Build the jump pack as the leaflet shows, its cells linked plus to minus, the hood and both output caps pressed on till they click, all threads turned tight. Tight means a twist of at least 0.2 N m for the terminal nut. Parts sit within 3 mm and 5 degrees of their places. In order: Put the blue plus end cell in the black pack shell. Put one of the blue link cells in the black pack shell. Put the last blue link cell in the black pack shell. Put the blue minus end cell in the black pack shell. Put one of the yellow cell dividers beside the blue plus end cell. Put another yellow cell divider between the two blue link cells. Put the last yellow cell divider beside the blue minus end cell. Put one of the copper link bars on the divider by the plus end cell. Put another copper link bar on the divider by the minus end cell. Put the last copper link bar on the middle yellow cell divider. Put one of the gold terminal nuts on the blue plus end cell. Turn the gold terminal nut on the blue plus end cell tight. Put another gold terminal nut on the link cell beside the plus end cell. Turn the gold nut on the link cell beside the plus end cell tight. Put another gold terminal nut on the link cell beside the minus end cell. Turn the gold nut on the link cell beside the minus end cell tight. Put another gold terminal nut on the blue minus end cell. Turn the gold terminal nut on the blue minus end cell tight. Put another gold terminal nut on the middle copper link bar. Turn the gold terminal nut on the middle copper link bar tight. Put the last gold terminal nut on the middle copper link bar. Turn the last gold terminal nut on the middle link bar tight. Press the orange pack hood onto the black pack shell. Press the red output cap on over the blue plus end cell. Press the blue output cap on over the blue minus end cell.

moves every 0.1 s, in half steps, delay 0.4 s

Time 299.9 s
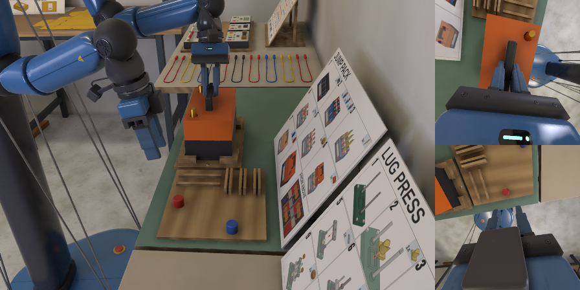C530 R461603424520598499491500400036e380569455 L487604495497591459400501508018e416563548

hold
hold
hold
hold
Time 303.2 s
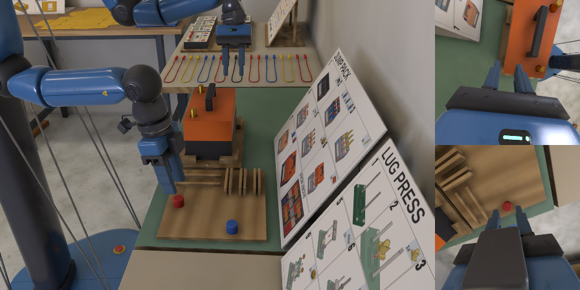C530 R468626425518598494467500406036e382569453 L505598517496591459400500509032e429557553

L564510581
L558510572
L541506551
L523502530
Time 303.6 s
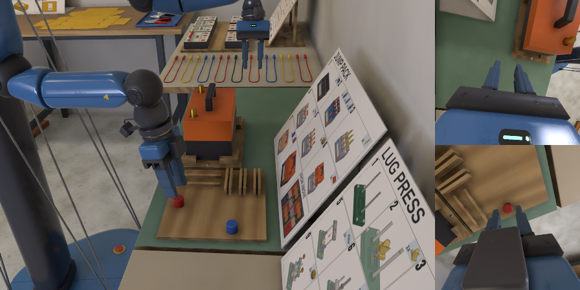C530 R469628425518598494465501406036e382569453 L519601536496591459400500509032e442549560

L509500514
hold
hold
hold
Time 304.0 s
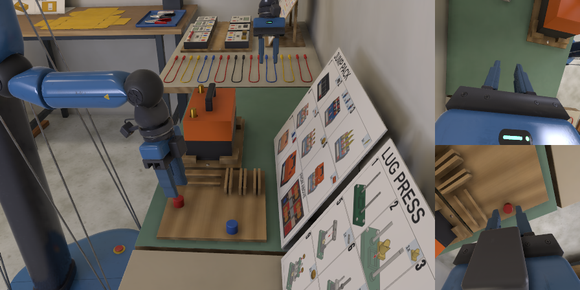C530 R469628425518598494465501406036e382569453 L531603551496591459400500509032e455534567

hold
hold
R502518500
R502536500498498500500
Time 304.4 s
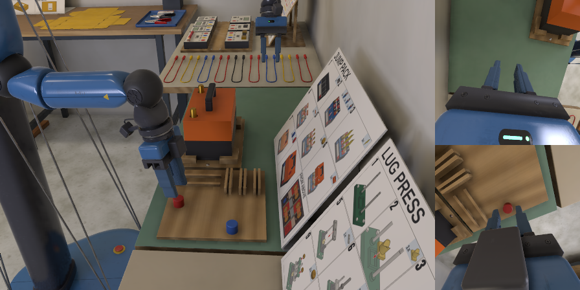C530 R469628425518598494465501406036e382569453 L532603553496591460400500509032e457532568

R500538500
R500530500
R500516500
R500504500500500498500
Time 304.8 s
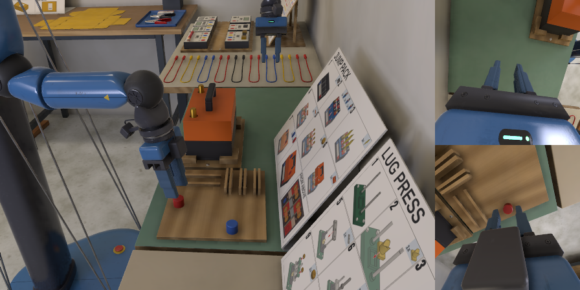C530 R469629425518598494465501406036e382569453 L532603553496591460400500509032e457532568

hold
R498500500500500500475
hold
hold
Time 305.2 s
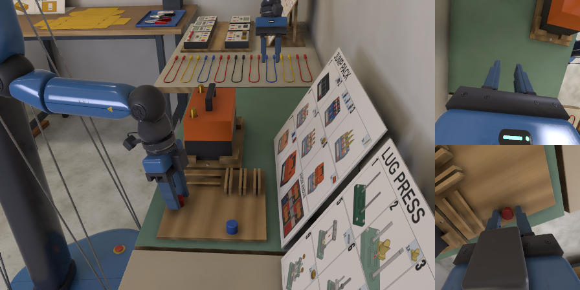C530 R469636425518598493466500406036e383569453 L532603553496591460400500509032e457532568

R500500500
hold
hold
hold
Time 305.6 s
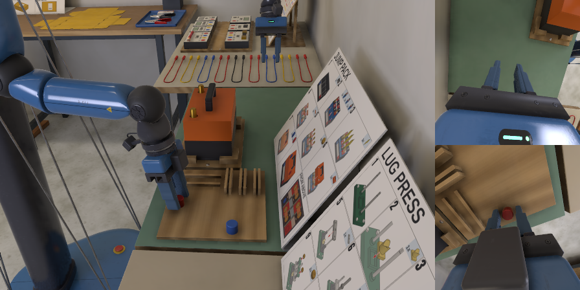C530 R469636425519598493466500406036e382569453 L532603553496591460400500509032e457532568

hold
R502476508
R502452520500498500500
R505440546500492500500
R510436569500490500500
R511434583500488500500
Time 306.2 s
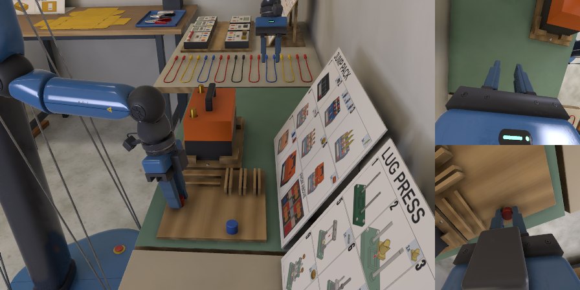C530 R469636425519598493466500406023e382569453 L532603553496591460400500509032e457532568

R512436589502486502500
R512438589502486502500
R514438589502486500500
R515440591502486500500
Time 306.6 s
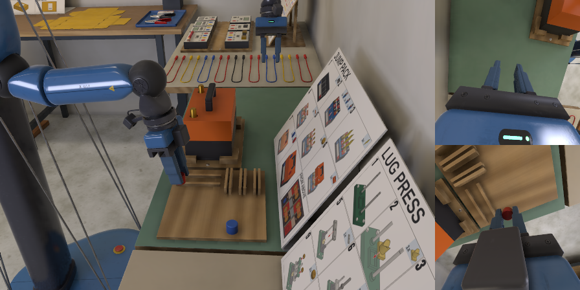C530 R470626432519598493469499405023e381569453 L532603553496591460400500509032e457532568

R513440591502488502500
R512442587500488502500
R512448577500488500500
R510462557502492500500
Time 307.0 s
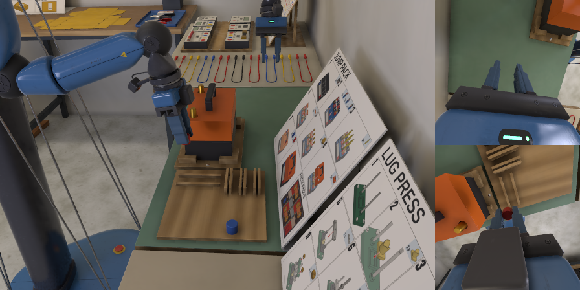C530 R473612451520598495479499402023e383569452 L532603553496591460400500509032e457532568

R505476536502494502500
R503490516
R500498502500500500500
hold
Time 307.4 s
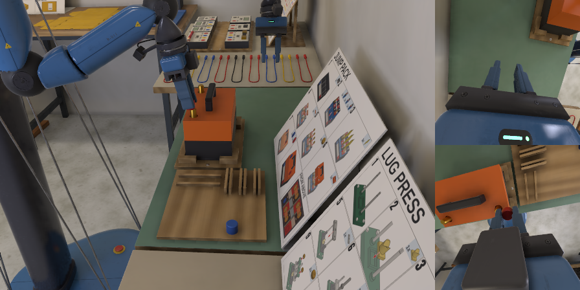C530 R476598472520598497489499401023e392569454 L532603553496591460400500509032e457532568

hold
R498516500
R498534500
R498536500
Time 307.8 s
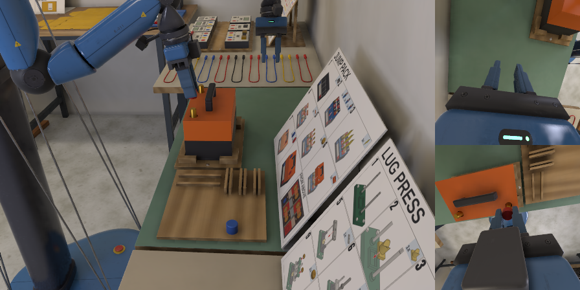C530 R477595477520598498491500400023e395569455 L533603553496591460400500509032e457532568

R498528500
R498522500
R500520500
R500520500
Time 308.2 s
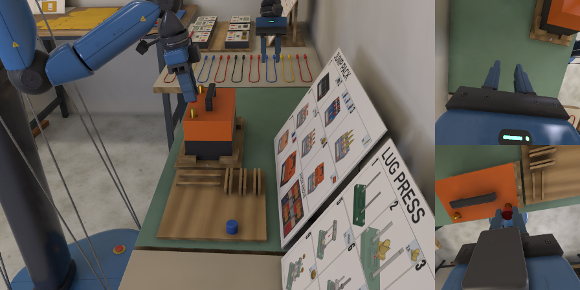C530 R476598477520598498491500400023e394569455 L532603553496591460400500509032e457532568

R500520500
R498518500
R500514500
hold
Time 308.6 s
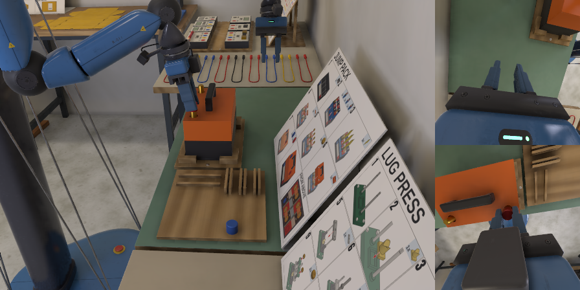C530 R476603477520598498491500400023e392569454 L532603553496591460400500509032e457532568

hold
hold
R498508500
R498502500
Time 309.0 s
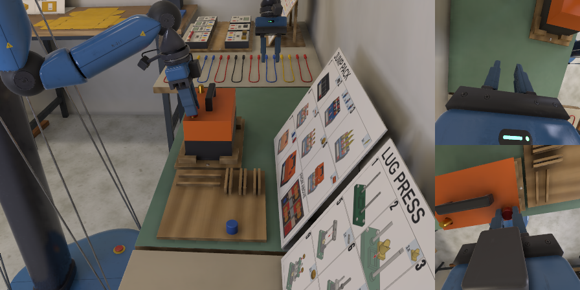C530 R476606477520598498491500400023e391569454 L532603553496591460400500509032e457532568

R498496500
R498494500
R498492500
hold
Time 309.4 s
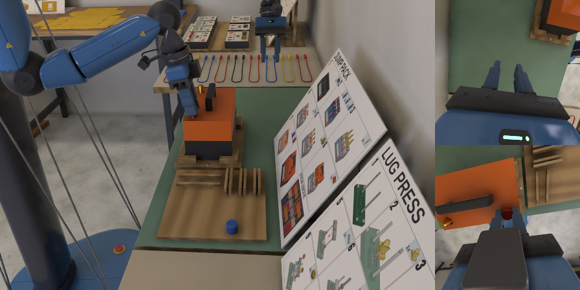C530 R476606477520598498491500400023e391569454 L532603553497591460400500509032e457532568

hold
R500496500500500500510
R500498500
hold
R498500500
